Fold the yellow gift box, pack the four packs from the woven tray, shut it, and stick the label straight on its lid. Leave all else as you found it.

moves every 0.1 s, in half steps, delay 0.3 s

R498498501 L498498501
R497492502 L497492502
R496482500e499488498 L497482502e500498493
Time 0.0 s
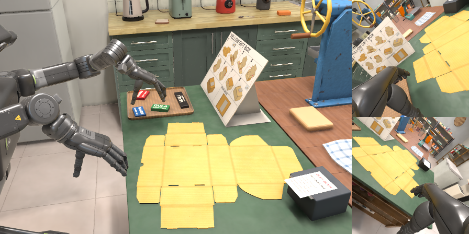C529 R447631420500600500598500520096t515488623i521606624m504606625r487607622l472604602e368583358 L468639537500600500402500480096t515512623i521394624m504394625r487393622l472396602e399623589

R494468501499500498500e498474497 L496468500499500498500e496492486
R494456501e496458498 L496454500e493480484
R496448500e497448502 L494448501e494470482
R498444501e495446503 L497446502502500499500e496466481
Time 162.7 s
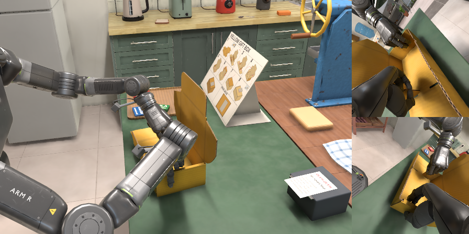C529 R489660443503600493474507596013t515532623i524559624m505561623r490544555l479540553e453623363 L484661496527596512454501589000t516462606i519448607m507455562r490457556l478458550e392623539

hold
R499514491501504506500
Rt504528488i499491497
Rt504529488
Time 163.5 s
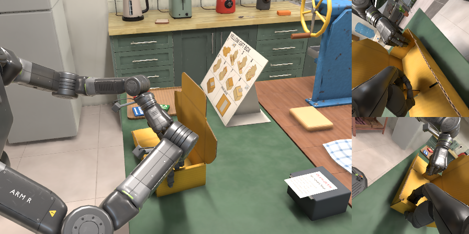C529 R489659443502600495474505596009t515533623i523556624m506557622r490544555l478542551e453623362 L484661496527596512454501589000t516462606i519448607m507455562r490457556l478458550e392623539

Rt505533484i498489495m499492496
R499514491t506540478i497486493m499489494
R499512491503502505500t506541477m499488494
Rt507543476i497484493m500487493
R500510493506504506500i498486494m500488494
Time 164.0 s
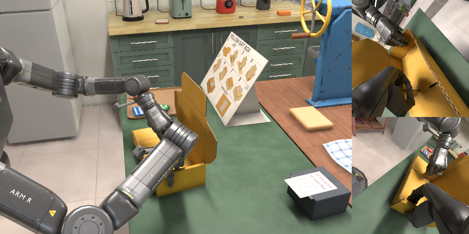C529 R489659443502600495474505596008t515533623i523555624m506557622r490544555l478542551e453623362 L484661496527596512454501589000t516462606i519448607m507455562r490457556l478458550e392623539

Rt506543476m500491496
Rt506543475
Rm500491495
hold
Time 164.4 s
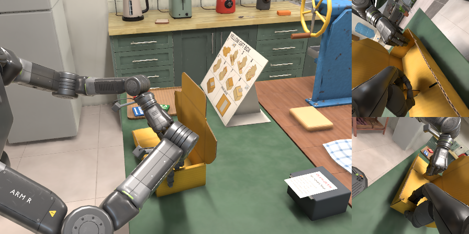C529 R489659443502600496473505596003t515534623i522552622m506553621r490544556l478542551e453623362 L484661496527596512454501589000t516461606i519448607m507455562r490457556l478458550e392623539

hold
R499518494501504506500
R499526494500504504500
R499532491
R499538491499504505500t506542476i498486493m499489493
R499540491
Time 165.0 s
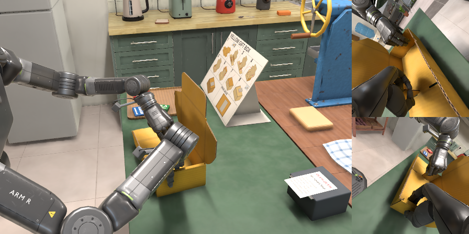C529 R489659443502600496473504596003t515534624i522551623m506553622r490544556l478542551e452624362 L484661496527596512454501589000t516461606i519448607m507455562r490457556l478458550e392623539

hold
hold
R498540489t505537482i499490495m501493496
R498542489t504530487i500494497m501496498l500500499
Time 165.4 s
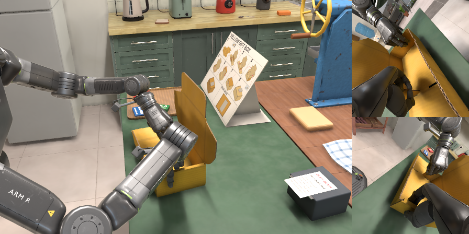C529 R489659443503600495474506596003t515533624i521551622m504552621r490544555l478542551e453623362 L484661496527596512454501589000t516461606i519448607m507455562r490457556l478458550e392623539

R498544489t503524491i501497499m501499500
R498546489t502520494i501499500m501501501
Rt502518494i501500500m501502501
Rt501516495i500501500
Rt501516496i500501501m500502501l501500501
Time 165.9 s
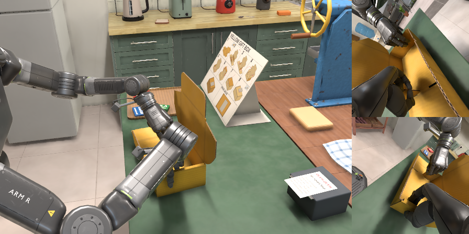C529 R490660443504600495474506596004t515533624i522551622m505553621r490544555l478542550e453624362 L484661496527596512454501589000t516461606i519448607m507455562r490457556l478458550e392623539

Rt501515496i500501501m500502501
Rt501515496i500501501
Rt501514496
Ri500501500m500501500
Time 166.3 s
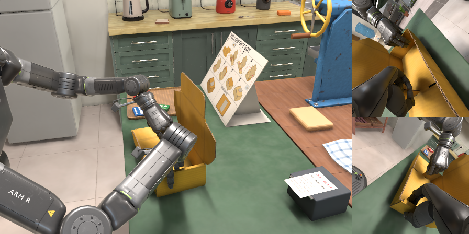C529 R490660443504600495474506596008t515531625i522553623m506555622r490543553l478542550e452624362 L484661496527596512454501589000t516461606i519448607m507455562r490457556l478458550e392623539

hold
Rt501514497
Rm500501501
hold
Rt501514496
R498540485
hold
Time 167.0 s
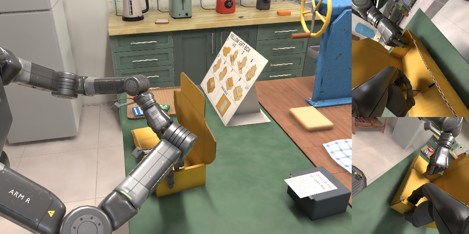C529 R490660443504600496474505596011t515530625i522554624m506558624r490543553l478542551e452624362 L484661496527596512454501589000t516461606i519448607m507455562r490457556l478458550e392623539

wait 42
R498530489t501512497i500501501r500499502
R499520491501502506500t501506498i501506501m500504500r500499505l501498502
R499510494502502503500t500499499i501511501m500508501r500498509l500499504
R499500498t500496500i501512501m500509502l501498508
R499490498502502503500t500496500m500506501r500498509
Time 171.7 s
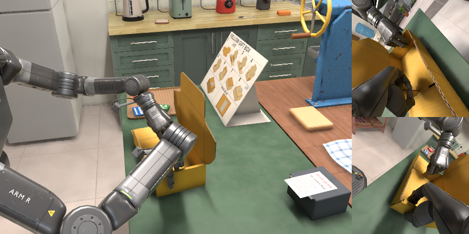C529 R489660443504600495474506596011t515530625i523555624m506558624r490543553l478542551e452624362 L484661496527596512454501589000t516461606i519448607m507455562r490457556l478458550e392623539

R499478498t500497500r500499507 Lt504481487i504516488
R499446498t500499500r500500505 L497498499t501493496i501506496
R500418500501504502500t500498500i500502500m500502500r500500503 L496498500t500501500i500499500
R501434509501516502500t500493500i500507500m500507500r500500502 L494498501t500502500
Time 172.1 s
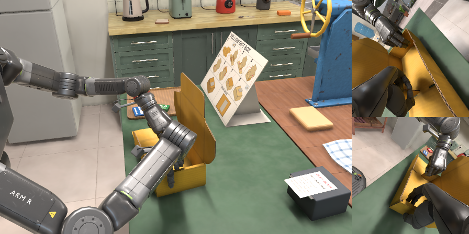C529 R490658443504600496474505596025t515527624i524567625m506567625r490541562l479539559e452624362 L484662495526596512454501589000t516462606i519448607m507455562r490457556l478458550e391623539

R502470520503528501500t500490500i500510500m500511500 L496496500t500502500i500498500
R504488526503534501500 L497486499t500503500i500497500
R505490527503536501500t500495500 L497474499t500505500i499493500m500501502r500501502l500501501
R505490527504536502500 L499464498t501510501i498489500m500501506l500501503
